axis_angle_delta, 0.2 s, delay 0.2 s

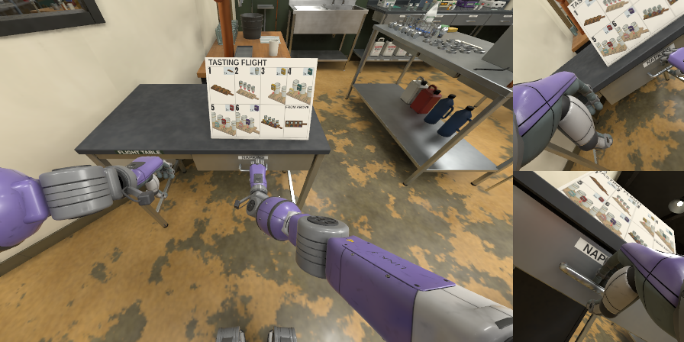R 655 6 744, 77 0 -64, 64 0 77, 28, tips 15 26 124, 21 68 125, 4 69 126, -13 68 121. L 436 253 938, 17 0 -99, -99 0 -17, 44, tips 15 -17 124, 21 -76 125, 4 -76 126, -13 -76 121. Base. Head 0 50. Camera 155 0 1330, 64 0 -76, 0 -100 0

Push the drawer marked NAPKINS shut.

right position: -1.7 0.0 1.6; rotation: 0.64 0.70 0.33 0.1; gripper: 2.9; thumb: 0.0 -0.1 0.0; index: 0.0 0.0 0.0; middle: 0.0 0.1 0.0; ring: 0.0 -0.1 0.0
left position: 0.0 0.0 0.0; gripper: 4.4; thumb: 0.0 0.0 0.0; index: 0.0 0.0 0.0; middle: 0.0 0.0 0.0; ring: 0.0 0.0 0.0
base: 0.0 0.0 0.0
